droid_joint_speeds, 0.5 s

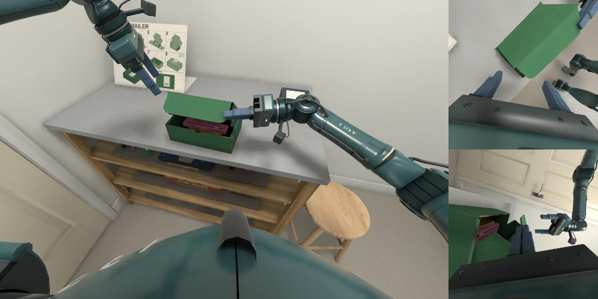R joints 57 34 -59 88 -46 48 -11, 503 16 156, 0 99 -13, -50 11 86, 2. L joints 117 45 -107 82 116 -77 -37, 552 221 228, 19 -29 -94, -94 -33 -9, 84. Torso joints 308. Base. Head 3 47. Camera 109 4 436, 68 4 -73, 5 -100 0

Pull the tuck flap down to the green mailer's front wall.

[-0.07, 0.02, -0.03, 0.07, 0.08, -0.05, 0.16, 1.00, -0.16, -1.00, -0.06, -0.89, 0.11, -0.76, -0.86, 0.24, 0.000, 0.000, 0.000, 0.000, 0.00, 0.00]
